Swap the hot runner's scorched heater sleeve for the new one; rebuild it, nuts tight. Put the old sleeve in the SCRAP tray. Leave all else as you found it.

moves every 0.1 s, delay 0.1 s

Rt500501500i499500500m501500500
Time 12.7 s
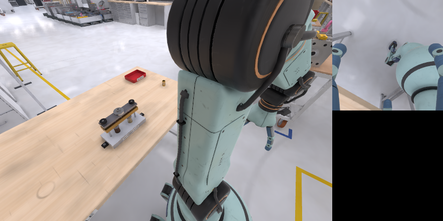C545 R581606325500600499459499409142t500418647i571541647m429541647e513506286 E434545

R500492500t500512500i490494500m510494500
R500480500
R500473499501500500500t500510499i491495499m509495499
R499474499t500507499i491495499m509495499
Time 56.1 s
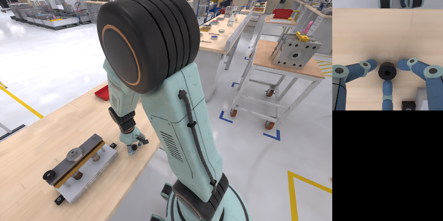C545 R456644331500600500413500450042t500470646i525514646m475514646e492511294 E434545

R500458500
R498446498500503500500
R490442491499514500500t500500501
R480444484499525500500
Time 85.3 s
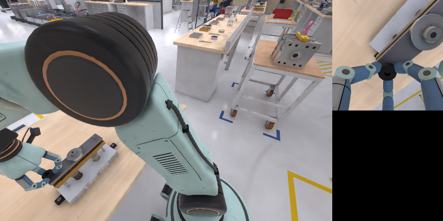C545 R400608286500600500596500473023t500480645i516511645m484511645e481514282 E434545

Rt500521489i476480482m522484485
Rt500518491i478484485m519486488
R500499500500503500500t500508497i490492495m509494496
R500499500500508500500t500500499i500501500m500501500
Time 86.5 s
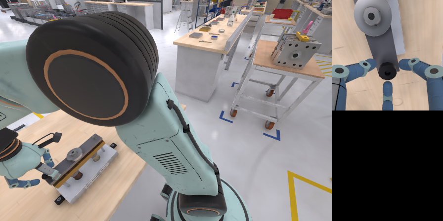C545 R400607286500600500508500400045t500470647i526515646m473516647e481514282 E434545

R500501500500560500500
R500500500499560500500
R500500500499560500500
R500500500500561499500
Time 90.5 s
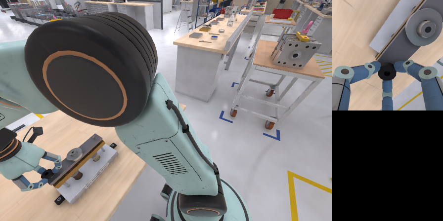C545 R400607286500600500595500468025t500479646i518510646m482510646e481514282 E434545

Rt500507497i491493495m510496496
Rt500506498i493494497m507497497
R500498500
R501491500i492494496m507496497
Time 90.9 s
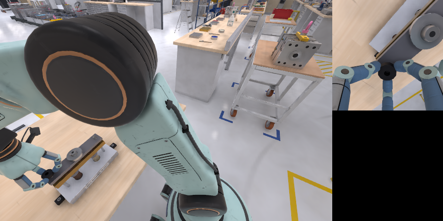C545 R400607286500600500595500470026t500478646i519510646m483510646e481514282 E434545

R500483500
R498479501500502500500
R494478503500505500500
R483483509500515500500t500508497i489494495m509495496
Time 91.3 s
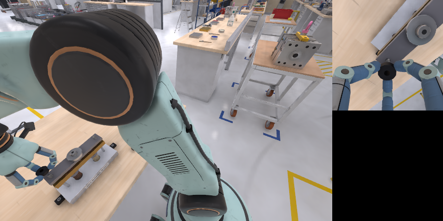C545 R398599286500600500594500467026t500478646i519510646m482510646e482513282 E434545

R472491515500525500500t500509496i488493494m510494495
R461503520500537500500t500510496i487492494
R455515522500545500500m510493495
R459531520500548500500t500509496
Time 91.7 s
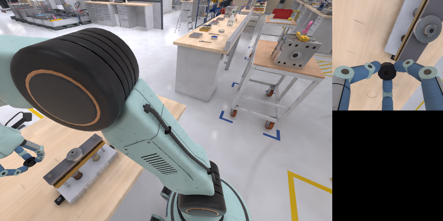C545 R383599294500600500565500424025t500478646i518510646m482510645e468522285 E434545

R467544517500548500500
R472551515500548500500
R476554513500548501500
R485556508500548501500
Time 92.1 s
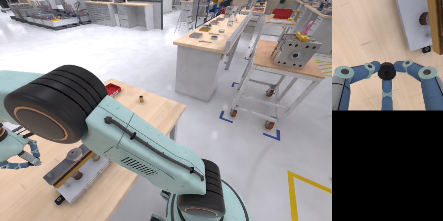C545 R370620301501600499499499400025t500478646i518510646m482509646e453535289 E434545

R493557503500547500500
R498549500500539500500
R500538500501529501500
R501524500501517501500
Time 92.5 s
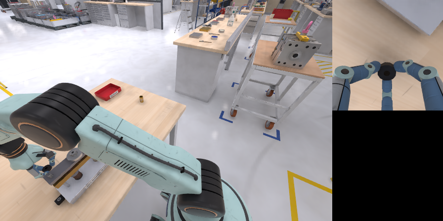C545 R368639302501600499448500414025t500478646i518510646m482509646e447542290 E434545

R501514499500507500500
Rt500508496i490494495m509496496
R500501500t500506497i493495496m507497497
Rt500506498
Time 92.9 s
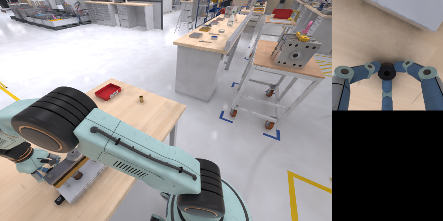C545 R368645302500600500439500421026t500478645i518510646m482509646e446544290 E434545

hold
Rt500505498i494496497m505497498
Rt500502499i498499499m502499499
R500499500t500499500i501501500m499500500
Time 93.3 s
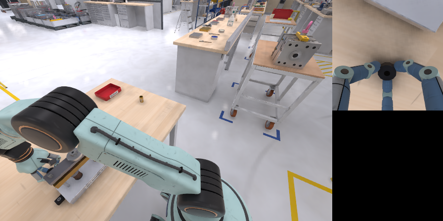C545 R368645302500600500439500420027t500478646i519510646m482510646e446544290 E434545

Rt500497500i502501500m497501500
Rt500495500i504502500m496502500
Rt500483500i515509500m484509500
R500498500i515509501m485510501
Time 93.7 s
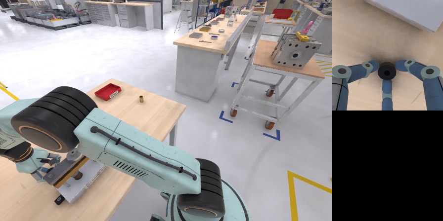C545 R368644302500600500439500420041t500470646i525514646m476513646e446544290 E434545

R500489500
R500477500t500496500i505503500
R500462500m498501500
R502450500500502500500
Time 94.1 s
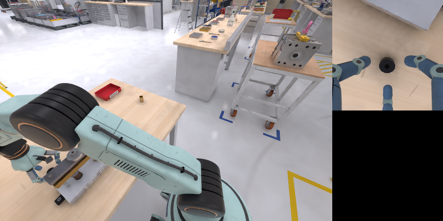C545 R368637302500600500439500420065t500459646i535520647m465520647e447542290 E434545

R509445501500511500500
R519446501500521500500
R527449502500529500500
R533450503499535499500
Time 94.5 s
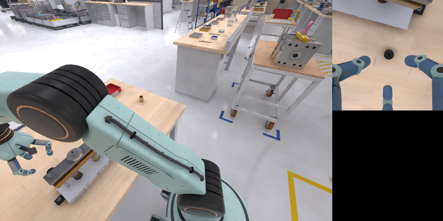C545 R375611302499600500420499440066t500459646i536520647m465520647e459529288 E434545

R540458503499539499500
R546469504500540499500
R553482504500540499500
R555495504499539499500
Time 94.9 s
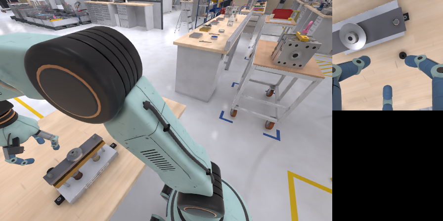C545 R392598304499600500401499488066t500459646i536520647m465520647e473518287 E434545

R547512504499539499500
R534524503500536499500
R518527501500528499500
R506522500500517499500
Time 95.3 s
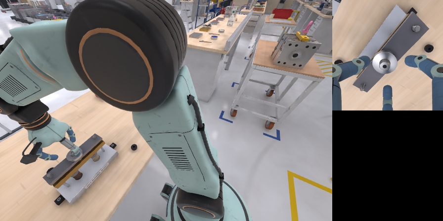C545 R410604305500600500409500542066t500459646i536520647m465520647e489511285 E434545

R500516500
R499511500500502500500
hold
R500502500
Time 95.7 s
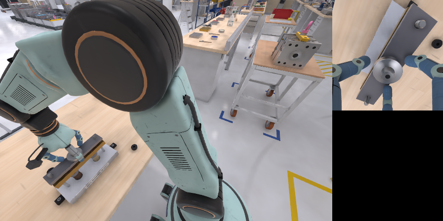C545 R411610305500600500414500551066t500459646i536520646m465520646e488511286 E434545

hold
hold
Rt500511500i490495500m510495500
R500501500
Rt500504500i496498500m504498500
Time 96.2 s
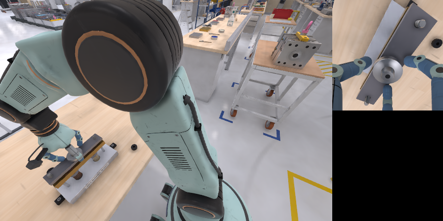C545 R411610305500600500414499551057t500465646i532518647m468518646e488511285 E434545

Rt500504499i492496498m507496498
Rt500512495i483490493m516490493
Rt500523491i472484486m528484486
Rt500523491i473484486m527485486
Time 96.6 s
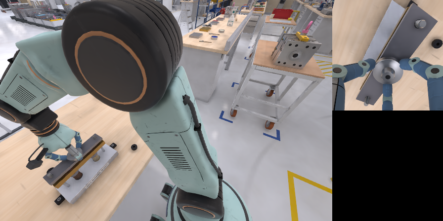C545 R411610305500600500414500551044t500470645i526515645m474514645e488511286 E434545

Ri473484486
Rm526486487
R500498500
R500490500
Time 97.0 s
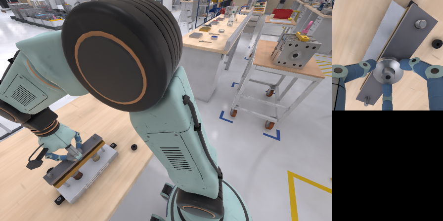C545 R411610305500600500414500551043t500471645i526515645m475514645e487511286 E434545

R501480499
R502473497
R506472493
R515479483
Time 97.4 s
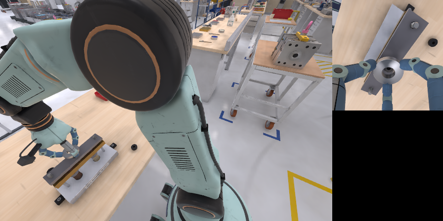C545 R412600303500600500414500551043t500471645i526516645m475514645e492510284 E434545

R525489471
R531503463i473483486m527487487
R533516461
R529532467
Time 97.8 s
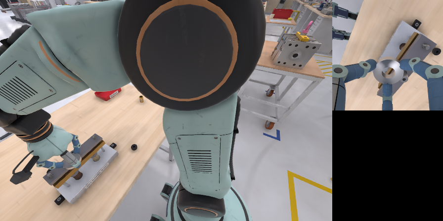C545 R424601289499600501414499551043t500471645i526515645m475514645e505506281 E434545

R523545474
R516552480
R512555485
R507556492
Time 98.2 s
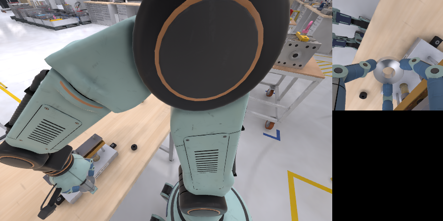C545 R432622280500600500414500551043t500471645i526515646m475515645e501507281 E434545

R503555497
R500545500
R500534500
R501521500
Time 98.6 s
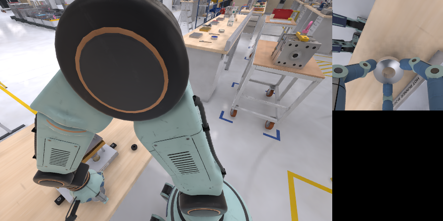C545 R433641279500600500414500551043t500471645i526515646m475515645e489510281 E434545

R501512500
hold
R500501500
hold
hold
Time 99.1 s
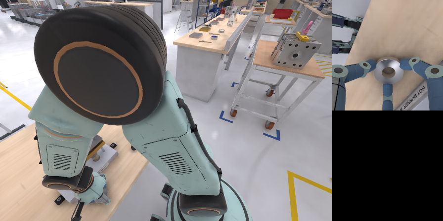C545 R433645279500600500414500551043t500471645i526515645m475515645e484512281 E434545

R500500500t500511497i485491495m514493495
Rt500501500i499500500m501500500
R499500500t500498500i502501500m498501500
R499500500t500496500i503502500m497502500
Rt500489500i509505500m491505500
